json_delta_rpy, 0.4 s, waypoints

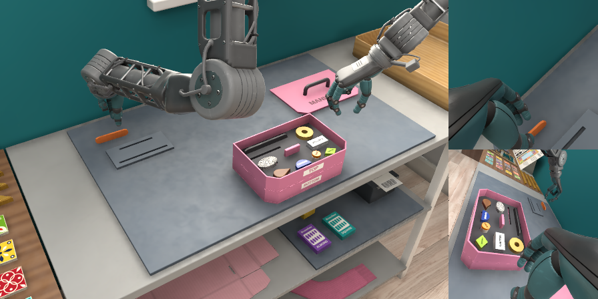R -20 -83 887, 0 0 -100, 49 87 0, 32, tips 15 23 125, 23 70 125, 7 71 126, -10 40 66. L 295 412 848, -2 -1 -100, -98 21 1, 21, tips 15 -29 124, 24 -64 125, 6 -65 125, -10 -40 66. Base. Camera -688 683 1560, 66 -40 -64, -52 -86 0

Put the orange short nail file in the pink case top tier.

{"right": {"position": {"x": 0.2, "y": -0.1, "z": -0.1}, "thumb": {"thumb_x": 0.1, "thumb_y": 0.1, "thumb_z": 0.0}, "index": {"index_x": 0.0, "index_y": 0.1, "index_z": 0.0}, "ring": {"ring_x": -0.5, "ring_y": -0.3, "ring_z": -0.7}}, "left": {"position": {"x": 18.6, "y": 19.5, "z": -12.1}, "rotation": {"roll": 0.4, "pitch": -1.0, "yaw": 10.0}, "grip": 0.22, "thumb": {"thumb_x": 0.1, "thumb_y": 0.2, "thumb_z": 0.0}, "index": {"index_x": 0.0, "index_y": -0.1, "index_z": 0.0}, "middle": {"middle_x": 0.0, "middle_y": -0.1, "middle_z": 0.0}, "ring": {"ring_x": 0.0, "ring_y": -0.8, "ring_z": -0.7}}, "base": {"forward": 0.0, "left": -0.1, "turn_left": 0.0}}
